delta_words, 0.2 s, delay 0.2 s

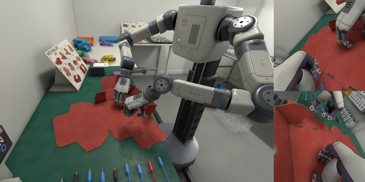R -42 478 659, -1 100 0, -18 0 -98, 40, tips 15 19 124, 21 75 125, 5 74 125, -12 75 122, -28 77 109. L 4 438 495, -7 100 0, 100 7 -7, 6, tips 16 -17 107, 20 -31 83, 6 -44 75, -10 -40 67, -21 -39 60. Base. Camera 496, 3 52 85, 100 -6 0

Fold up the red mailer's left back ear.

R down 16 away 1 tipaway 0 close 15t506507500i500501501r500500500 L left 44 down 42 near 78 cw 17 open 1t500500500i500500500m500500500r500500500l500500500 B500500500
